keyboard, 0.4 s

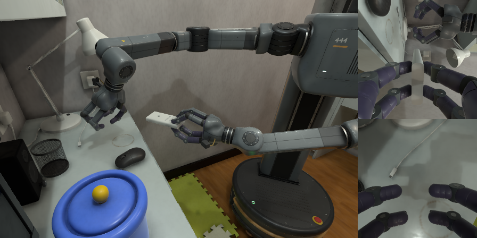R -292 365 618, -43 89 18, 51 7 86, 37, tips 22 -30 156, 22 26 156, -22 25 156, -22 -24 156. L 2 352 604, -90 1 44, -1 -100 0, 10, tips 22 14 175, 22 -15 175, -22 -15 175, -22 14 175. Camera 1218, 1 49 87, 100 -2 0

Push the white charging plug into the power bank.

R> a55 f21 i2 e1 j5 x10 thumb 0 5 0 index 0 -3 0 middle 0 -3 0 L> x10
